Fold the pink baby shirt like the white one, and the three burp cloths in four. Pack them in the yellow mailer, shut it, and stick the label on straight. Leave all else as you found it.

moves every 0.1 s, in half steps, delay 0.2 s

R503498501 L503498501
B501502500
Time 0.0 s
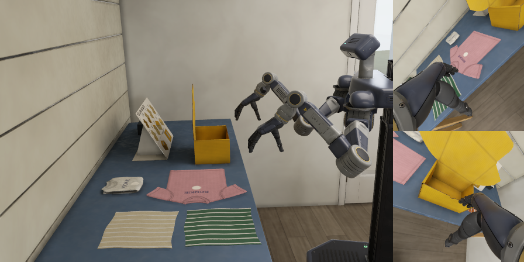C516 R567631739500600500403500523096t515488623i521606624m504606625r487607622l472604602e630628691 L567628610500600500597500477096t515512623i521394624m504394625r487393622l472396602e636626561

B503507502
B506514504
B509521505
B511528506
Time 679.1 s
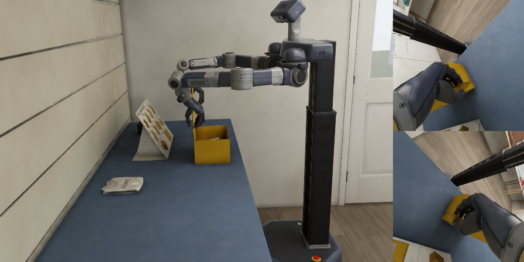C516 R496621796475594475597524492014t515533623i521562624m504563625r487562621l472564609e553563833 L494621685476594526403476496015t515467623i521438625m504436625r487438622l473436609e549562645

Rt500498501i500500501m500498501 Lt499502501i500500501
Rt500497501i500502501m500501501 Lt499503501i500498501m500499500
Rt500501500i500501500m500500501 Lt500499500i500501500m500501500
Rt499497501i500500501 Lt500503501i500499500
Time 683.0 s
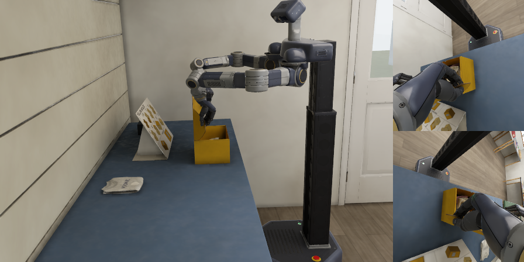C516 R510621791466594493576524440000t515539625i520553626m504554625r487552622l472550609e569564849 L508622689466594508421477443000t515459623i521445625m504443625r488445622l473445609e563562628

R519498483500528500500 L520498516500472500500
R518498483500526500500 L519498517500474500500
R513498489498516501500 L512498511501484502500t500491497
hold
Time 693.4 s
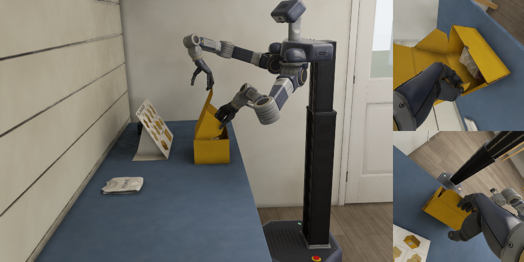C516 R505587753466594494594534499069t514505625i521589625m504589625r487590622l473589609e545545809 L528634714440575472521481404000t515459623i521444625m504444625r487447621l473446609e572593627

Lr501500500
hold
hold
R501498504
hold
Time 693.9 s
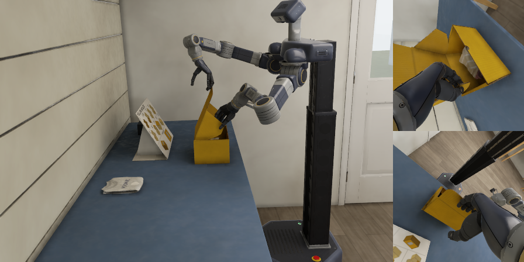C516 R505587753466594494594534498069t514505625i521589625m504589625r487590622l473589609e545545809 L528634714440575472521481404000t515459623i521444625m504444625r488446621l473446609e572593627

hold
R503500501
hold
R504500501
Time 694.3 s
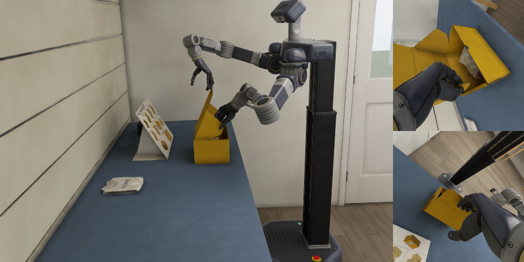C516 R505587754466594494594534498069t514505625i521589625m504589625r487590622l473589609e545545809 L528634714440575472521481404000t515459623i521444625m504444625r488446621l473446609e572593627

R513504502
R522510501
R523510500
R522510501499500498500
R522510501499500496500
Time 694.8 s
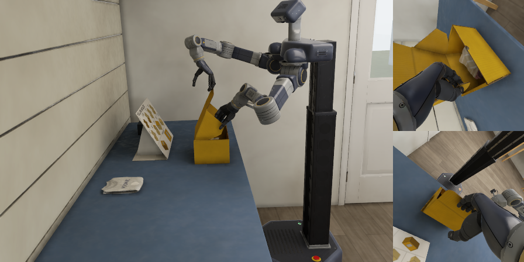C516 R508588754466594494594534498069t514505625i521589625m504588625r487590622l473589609e546546811 L529634714441575472521481404000t515459623i521444625m504444625r488446621l473446609e572593627

R522512501
R522514501501500497500m500502501
R520518502501500496500m500503501e502498506
R519520500e504492507
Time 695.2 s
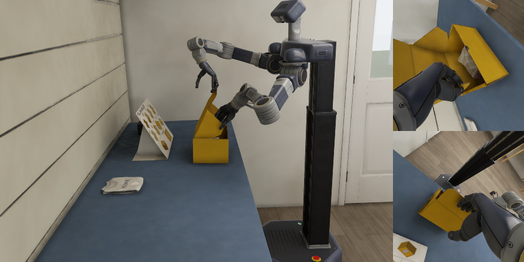C516 R512591754468595494595532498068t514505625i521589625m504588625r487590622l473589609e546547813 L528634714440575472521481404000t516459623i521444625m504444625r488446621l473446609e572593627

R517520500499500498500e504496507
R515520501499500498500m500504500
R513522502501500497500 Lm500502499r499500500
R511524501501500497500
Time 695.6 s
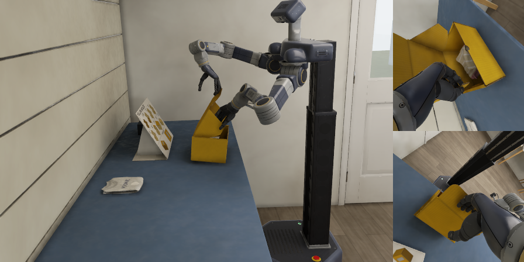C516 R516595754471595494596529498069t514505624i521589625m504588626r487590622l473589609e547547815 L529635714440575472521481404001t516460623i521444625m504444625r488445621l473446609e572594627

R508522499
Rm501504499
R504506501
hold
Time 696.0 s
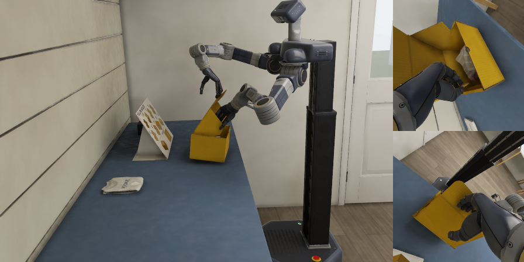C516 R517599753473596494596527498069t514505624i521589625m504589626r487590622l473589609e546548815 L528634714440575472521481404001t516460623i521444625m504444624r487445622l473446609e572593627

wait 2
Rm499503501 Lt499490496
hold
R501500502
R499492503
R496484501499500504500
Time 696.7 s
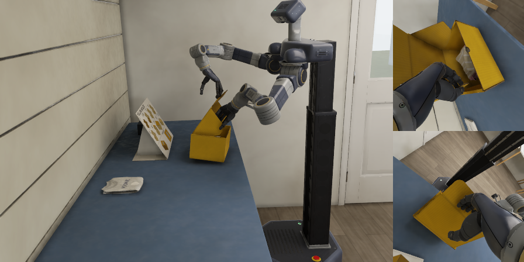C516 R517599753473596494596527498070t514505624i521589625m504590625r487590622l473589609e546548816 L528634714440575472521481404001t516460623i521444625m504444624r487444622l473446609e572593627

R494480500
R492478501501500504500
R492478501501498504500
R490480501500500506500m500501499 Lt499490497r501502499
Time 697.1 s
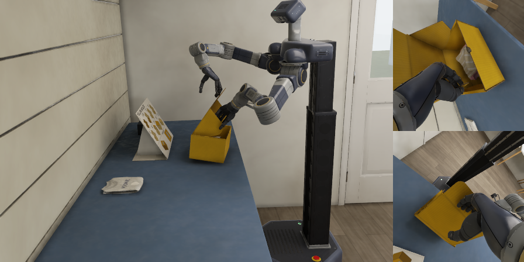C516 R515595753471596494596529498070t514505624i521589625m504591626r487590622l473589609e547547815 L528634714440575473521481404001t516460623i521444625m504444624r487445622l473446609e572593627

R488482502
R486482503499500504500m500500499
R485484501
R485486501m501500500
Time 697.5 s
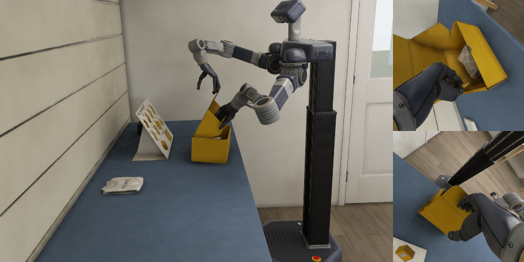C516 R512591754468595494595532498070t514505624i521589625m504591625r487590622l473589609e547544813 L528634714440575472521481404000t515460624i521444625m504444625r488445621l473446609e572593627

R484488501501500504500
R485490501
R492494501m500499501
hold
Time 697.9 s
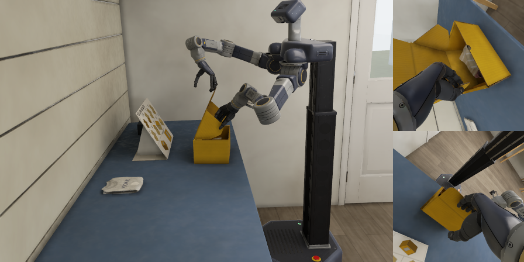C516 R509589754467594494594533498070t514505624i521589625m504590625r487590622l473589609e547544811 L528634714441575472521481404000t515459624i521445625m504444625r488445621l473446609e572593627

Rm499499500
hold
R505496502i500499500r500498500l500501500
R511482502501502504500t501507500i500496500m500498500
R518470504504506507500t501504500m500496500r500496500l500498500
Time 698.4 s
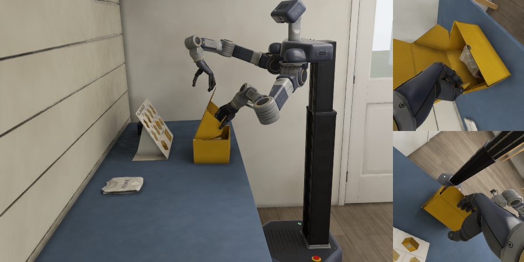C516 R507588754466594494594534498069t514505624i521589625m504589625r487590622l473589609e546543810 L528634714441575472521481404000t514460624i521445625m504444625r488445621l473446609e572593627

R528470503504508507500t501508500i500495500m500497500
R536478500504506507500t501517499i499490500m500494500r500496500l500497500e506490511 Lt501490496i500504499r499500500
R540488499506506506500t500503500i500498500m500499500e504498511
R539494497506506504500t500510499i500493500m500495500r500496500l500497500e501506508
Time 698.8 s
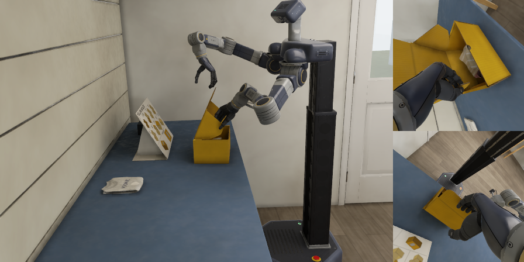C516 R512583754462592498592538495059t515511625i521584625m504586625r487586622l473587609e549539813 L528634714440575472521481404000t514460624i521445625m504444625r488445621l473446609e572593627

R541500496504506505500t499493500i500502500m500498500e501506510
R541506496504508507500t499496500i500499500m500496500r500496500l500496500e501508510
R541510496506508506500e501506508
R539514497506506504500t500501500i500498500m500496500r500496500l500496500
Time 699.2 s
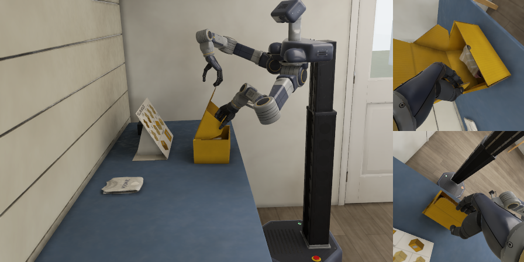C516 R519582753458591503591542493045t515520624i521578625m504582625r487582622l473584609e549540815 L528634714441576472521481404000t515459623i521445625m504444625r487445621l473446609e572593627

R535520496504506505500t501509500i500496500m500499500r500498500
R529524498504506505500t500503500i500496500m500496500r500496500l499496500
R511528501t500506499i500496499
R493532504t501515497i500491499m500493499r500496500l500496500
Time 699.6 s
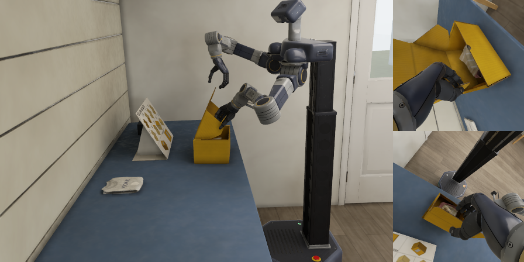C516 R527586752454588510588547490044t515519624i521577625m504579625r487578622l473580609e550540817 L528634714440575472521481404000t515459623i521445625m504444625r487445621l473446609e572593627

R485534505t500501500i500499500m500499500r500497500
R483532506t500508499i500495500m500497500r500496500l500496500
R485532505t499495502i500500501m500497501
R487528505t500506499i500496500m500498500r500498500
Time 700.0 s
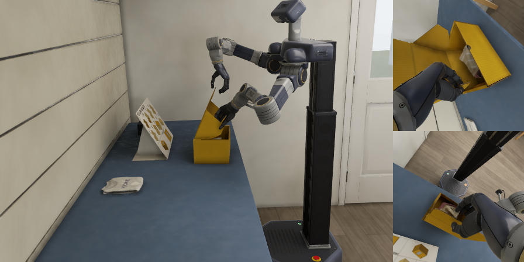C516 R525593753454588511587548490031t516527623i521571625m504574625r487574622l473575609e549544817 L528634714441576472521481404000t515460623i521445625m504444625r487445621l473446609e572593627

R493516504t502517495i500490497m500494498r500499500
Rt500497501i500501500m500499500
Rt499491502i500504501
hold
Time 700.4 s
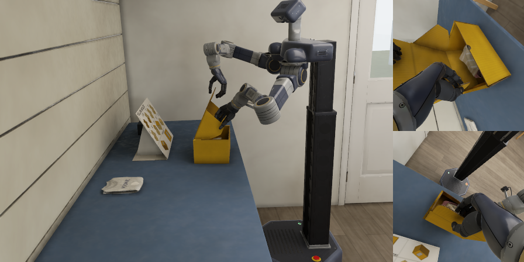C516 R523598754454588511587547490015t516536621i521564624m504569624r487571622l472573609e548546818 L528634714441575472521481404000t515460623i521445625m504444625r487445621l473446609e572593627

Rt500498500i500501500r500497500l500497500
Rt500501500i500498500m500498500
Rt500504500i500495500m500495500r500495500l500495500
Rt500505499i500498499m500498499r500497500 Lt502490496r501501500
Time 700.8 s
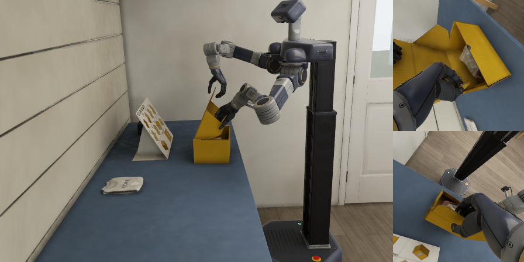C516 R523598754453588511587548490030t515525624i521570625m504570625r488570622l472572609e548546818 L528634714440575472521481404000t515460623i521445625m504444625r487445621l473446609e572593627

R503500501499500498500t501514496i500493498m500496498r500496500l500495500
Rt500502500i500499500m500499500r500497500
Rt501508498i500495499m500497500r500496500l500496500
R504498501499500498500t500496502i500501501m500499501r500496500l500497500
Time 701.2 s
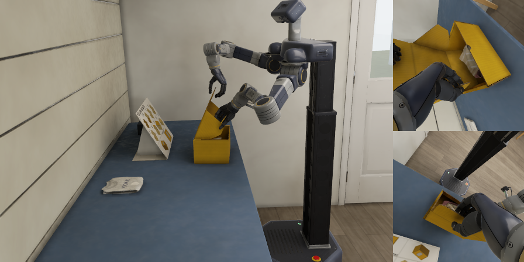C516 R523598754454588511588547490019t515532623i521565624m504566624r488566622l472567609e548546818 L528634714440575472521481404000t515460623i521445625m504444625r487445622l473446609e572593627

Rt500499502i500498501m500496501r500495500l500495500
Rt499498502m500496501r500496500
R503500501t500502500i500496500m500495500
Rt500503500i500495500m500495500
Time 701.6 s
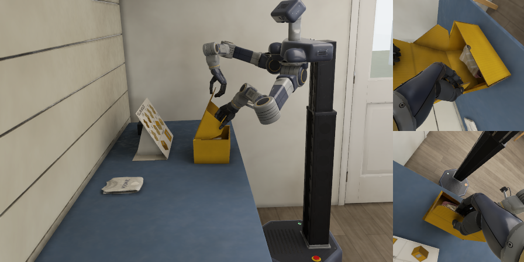C516 R523598754455589510588546489015t515533624i521563625m504563626r488560622l472562609e548546818 L528634714440575472521481404000t515460623i521445625m504444625r488445622l473446609e572593627

Rt501509498i500495499m500497499
Rt500502500i500497500m500498500
Rt500507498i500496499m500497499r500495500l500495500
Rt501516494i499492497m500495498
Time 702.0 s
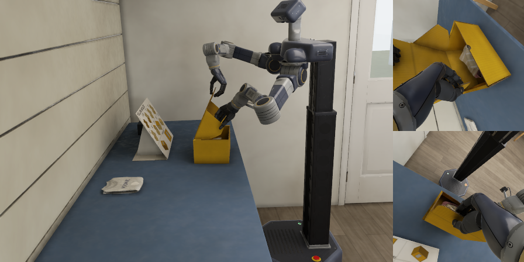C516 R523598754455589510588546489005t516538624i521557625m504558625r488558622l472560609e548546818 L528634714441575472521481404000t515460623i521445625m504444625r488445622l473446609e572593627

Rt503528487i499486494m501492496
Rt504528485i499486493m501492496r501495498
Rt504528485i499485493r501494497l500498500
Rt503527486m500492496
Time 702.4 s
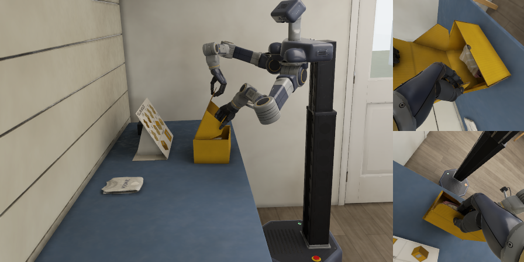C516 R523598754455589510588546489000t516542623i520555624m504555624r487555622l472555609e548546818 L528634714440575472521481404000t515460623i521445625m504444625r488445622l473446609e572593627

hold
Rl501498499
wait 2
R506502498503502514500
R512506498503502528500
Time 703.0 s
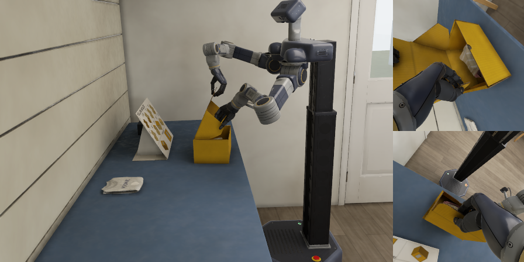C516 R523598754455589511588546490000t515542623i518554624m504555624r488554622l472554609e548546818 L528634714440575472521481404000t515460623i521445625m504444625r488445622l473446609e572593627

R515508499503500533500
R515508499503500533500
R513508500503500533500
R513510500503500533500e501500502
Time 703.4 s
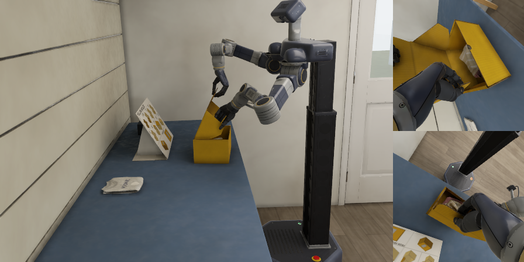C516 R524599754439578513578562492000t515542623i518554624m504554624r488554621l473553609e550542819 L528634714441575472521481404000t515460623i521445625m504444625r488445622l473446609e572593627

R512510498503500533500e493514498
R512512498502500531500t504528485m500493497r500497499e494508494
R510512499501500527500e497500491
R508510499501502523500e492508490
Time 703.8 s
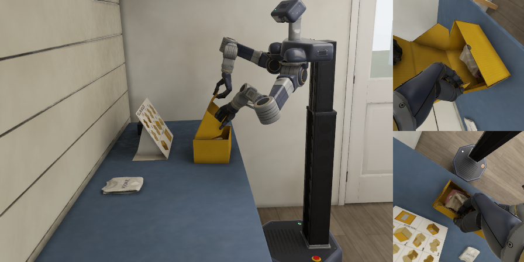C516 R526600753423562515562578493000t515541623i518554623m504554624r488553621l473553608e550542819 L528634714441575472521481404000t516460623i521445625m504444625r488445622l473446609e572593627

R508510499503502520500e489514487
R508512499502500518500e489516487
R509512501502500518500e491510486
R507512502502500518500
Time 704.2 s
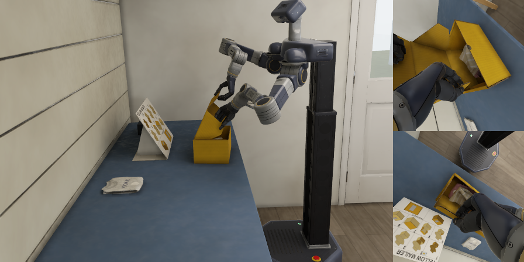C516 R527601753413546516546589495000t515540623i518553623m503554624r487553621l473553608e548543816 L528634714441575472521481404000t516460623i521445625m504444625r488445622l473446609e572593627

R507512502502500518500
R506512500502502518500
R506512500502502518500t504530484m501494498r501497499
R505512502502500518500
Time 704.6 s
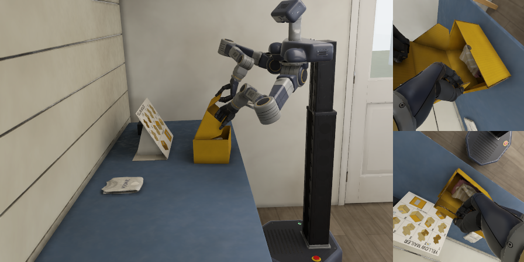C516 R529602753408535516535594496000t515540623i518553623m503554624r487553621l473553608e547543813 L528634714440575472521481404000t516460623i521445625m504444625r488445622l473446609e572593627

R505514502502500518500
R504514501501500516500
R503508501499500511500
hold
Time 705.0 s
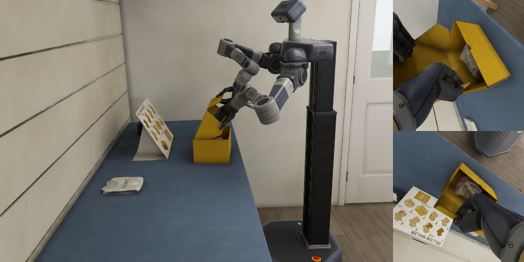C516 R529604753404522517522598498000t515540623i518553623m504554624r488553621l473553608e546543808 L528634714440575472521481404000t516460623i521445625m504444625r488445622l473446609e572593627

hold
hold
Lt500492498i500503499m500501500r500501499e503510501
L502498499t500497499i500501500r500501500e509518501
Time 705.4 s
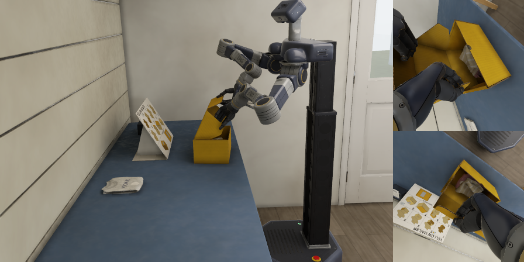C516 R530605753403517516517599498000t515540623i518553623m504554624r488553621l473553608e545543806 L528634714440575472521481404000t516460623i521445625m504444625r488445622l473446609e572593627

Lt500501500i500499500m500499500r500499500l500499500e511520502
L502498499e510518503
L502498499t500501500i500498500m500498500r500498500l500498500e510520503
L502498499t500499500i500499500m500499500r500499500l500499500e511520502
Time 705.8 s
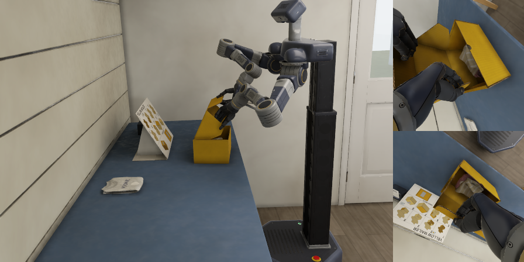C516 R530605753403517516517599498000t515540623i518553623m504554624r488553621l473553608e545543806 L528634714440575472521481404003t516462624i521444625m504443625r488444622l473446609e574597627

L501500497t500504500i500495500m500495500r500494500l500494500e512520504
Lt500505500i500496500m500497500l500492500e512520504
Lt499512499i500491500m500492500r500490500l500487500e510520505
L504498499t499508499i500497500m500497500r500496500l500493500e512520504
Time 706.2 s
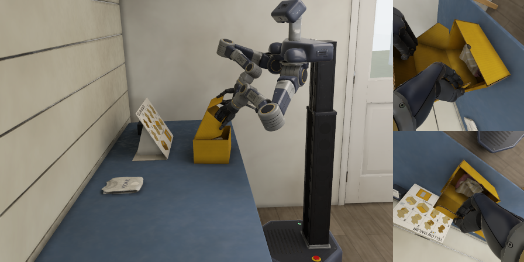C516 R530605753403517516517599498000t515540623i518553623m504554624r488553621l473553608e545543806 L528634713440575472521481404011t516466624i521440625m504439625r488440621l473440609e577602628

L519496493t499512499i500492500m500492500r500492500l500491500e526528502
L534492488t500508500i500496500m500496501r500496500l500496500e540534501
L542490488t500510500i500493500m500493501r500493500l500493500e547536503
L541488484t501503501i500495500m500495500r500495500l500495500e549530500
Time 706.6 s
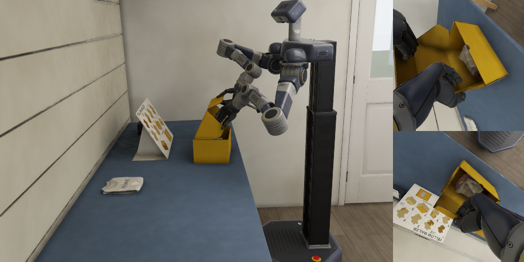C516 R530605753403517516517599498000t515540623i518553623m504554624r488553621l473553608e545543806 L532633712440575472521481404031t514478623i521432625m504432625r488431622l472429610e583608628

L534482469502504495500i500495500m500494500r500495500l500494500e553500482
L525476455503508490500t500500501i500495500m500495500r500495500l500495500
L518472447504510488500t500501500i500496500m500496500r500496500
R499502503501502502500 L513472447504510488500t500503500i500496500m500496500r500496500l500497500
